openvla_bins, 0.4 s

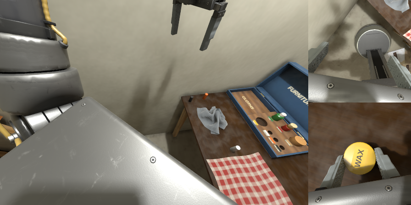R 759 388 393, 40 24 88, 61 65 -46, 55. L 101 -194 303, 0 57 82, 58 67 -47, 110. Head 35 55. Camera 590, 0 -57 -82

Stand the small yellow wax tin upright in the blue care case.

110 93 103 128 128 128 115 128 128 128 128 128 128 255 128 128
